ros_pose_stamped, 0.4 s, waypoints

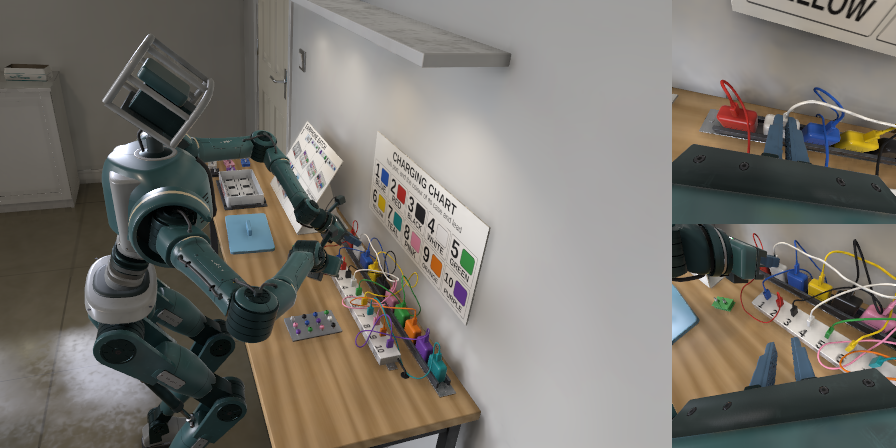R 444 -150 111, 46 57 -67, 78 -63 0, 21. L 599 38 70, 80 0 -60, 0 -100 0, 6. Base. Camera 53 -1257 910, 30 82 -49, 95 -31 6
right_pose: {position: {x: 0.4440, y: -0.1498, z: 0.1114}, orientation: {x: -0.827, y: -0.393, z: -0.364, w: 0.174}}
right_gripper: {position: 0.0212}
left_pose: {position: {x: 0.5989, y: 0.0381, z: 0.0700}, orientation: {x: -0.894, y: -0.001, z: -0.448, w: 0.000}}
left_gripper: {position: 0.0057}
base: {forward: 0.0000, left: 0.0000, turn_left: 0.000}

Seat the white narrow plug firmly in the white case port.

right_pose: {position: {x: 0.4446, y: -0.1498, z: 0.1113}, orientation: {x: -0.827, y: -0.393, z: -0.363, w: 0.174}}
left_pose: {position: {x: 0.5976, y: 0.0382, z: 0.0592}, orientation: {x: -0.898, y: 0.000, z: -0.439, w: 0.000}}
left_gripper: {position: 0.0000}
base: {forward: 0.0000, left: -0.0001, turn_left: 0.000}
